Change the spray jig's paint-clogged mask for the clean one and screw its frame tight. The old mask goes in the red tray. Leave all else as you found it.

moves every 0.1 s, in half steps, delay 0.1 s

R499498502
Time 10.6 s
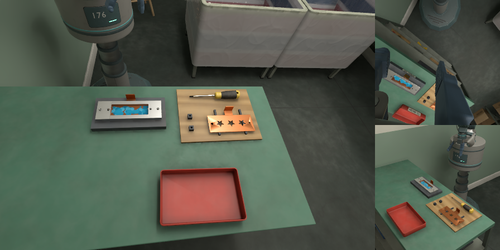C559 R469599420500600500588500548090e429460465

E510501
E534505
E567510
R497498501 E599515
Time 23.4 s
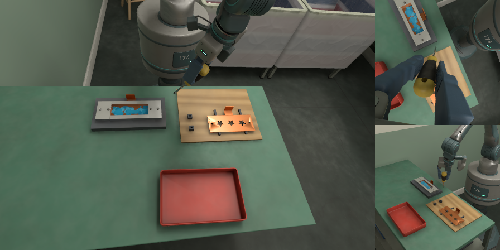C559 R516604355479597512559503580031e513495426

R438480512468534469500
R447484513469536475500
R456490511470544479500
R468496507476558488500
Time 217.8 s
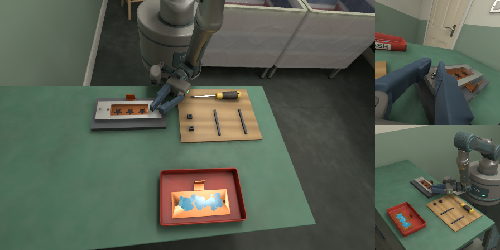C559 R486640345450505414414500550016e523544381

hold
hold
hold
hold
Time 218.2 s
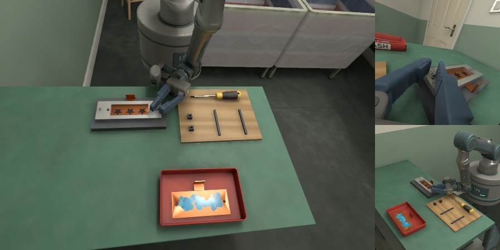C559 R486640345450505414414500550016e523544381

hold
hold
R499490503
R497478504
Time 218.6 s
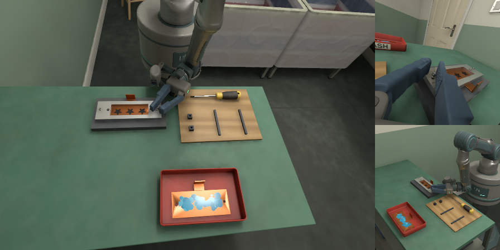C559 R486640345450505414414500550016e523544381

R497458504
R503442505500502500503
R520436512502508499500
R542442522502516499508
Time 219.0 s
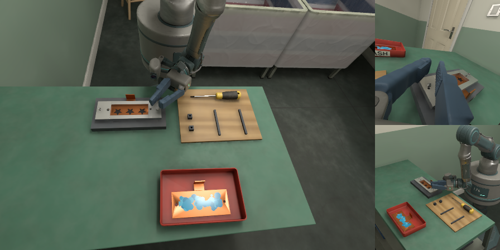C559 R486630346449505414414500551017e522536386

R568466532503526498500
R583490540505534497506
R592498545507538496500
R592500546505538494505
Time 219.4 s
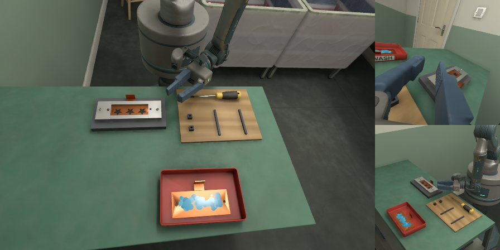C559 R501625353433509427426500567030e541525401

R590502548505538493500
R591502545506538491505
R592502546505538491500
R591502548503538492505
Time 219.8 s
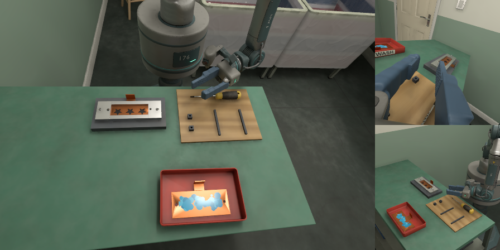C559 R522625363416516448448500585040e556524413

R591504546504536493500
R591504546503536493505
R590502544501538492500
R583504541503536492500
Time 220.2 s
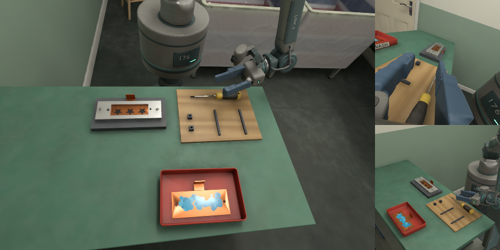C559 R542626373406522473472500596050e566528419

R558520531501526494500
R529538520501518496500
R503542509
R492532501500502500503
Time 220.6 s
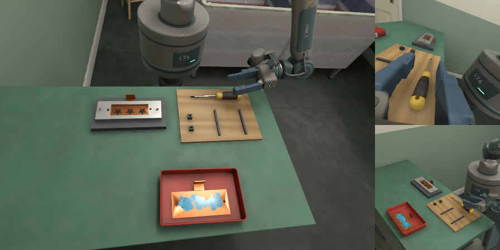C559 R554632379404526490490500599050e572536418

R492516501
hold
hold
hold
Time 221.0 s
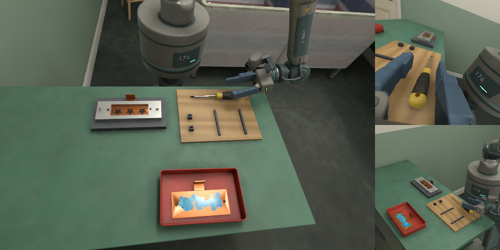C559 R553635379404526490490500599053e573539417

hold
hold
hold
R496498500
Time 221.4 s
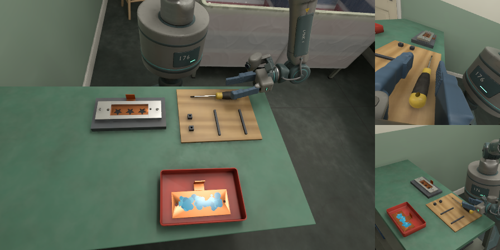C559 R553635379404526490490500599053e573539417

R494498499
hold
hold
hold
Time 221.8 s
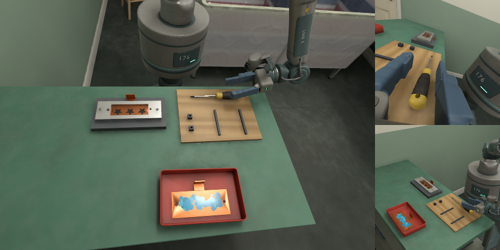C559 R552635378404526490490500599053e573539417

hold
hold
hold
hold
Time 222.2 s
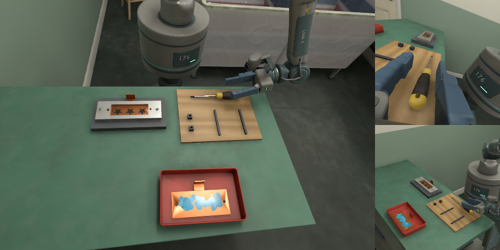C559 R552635379404526490490500599053e573539417

hold
hold
hold
R500514500500502500500
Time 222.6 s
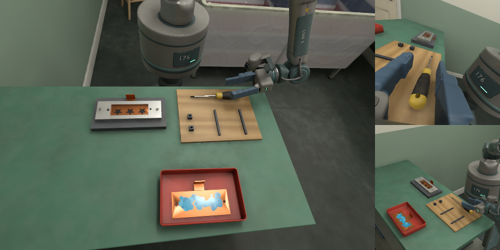C559 R552635379404526490490500599053e573539417

R502530498
R502540498
R500540500
R498532500500500498500
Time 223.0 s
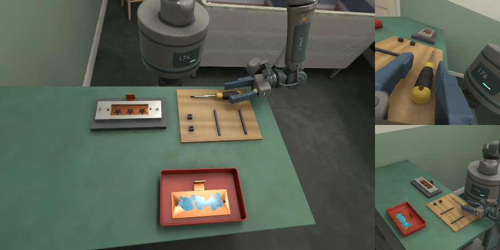C559 R553642378404526491491500600053e575544415

R498522500
R498512498
R498502496
hold
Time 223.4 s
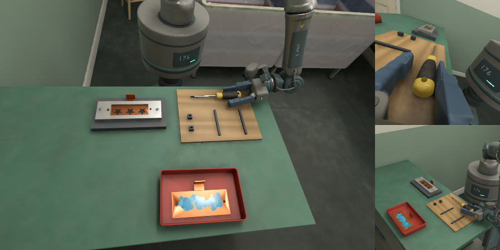C559 R553647378404526491491500600053e576549414

hold
R498498502498500500460
R498498502498500500460
R498498500500500500460
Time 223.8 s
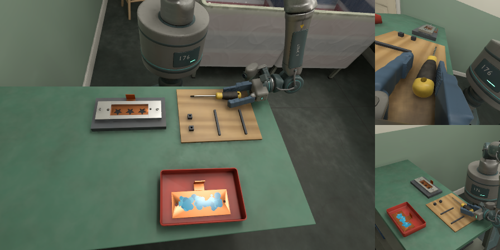C559 R553647377404526491491500600051e576549414

R498498500500500500460
R498498500500500500490
R498498502500500500490
R498498502500500498490
